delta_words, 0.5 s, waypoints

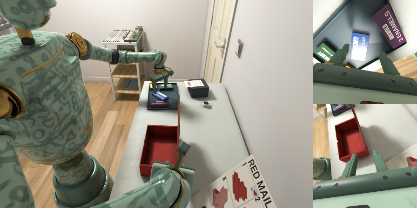R 46 517 360, 16 65 74, 97 3 -23, 39. L 8 631 1001, 3 100 -3, -78 1 -63, 78. Base. Camera 1552, -2 60 80, 100 3 0

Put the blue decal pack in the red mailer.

R right 12 up 9 near 4 tipaway 2 ccw 8 tipright 2 L left 3 down 3 away 26 tipaway 1 cw 3 tipleft 2 B500500500
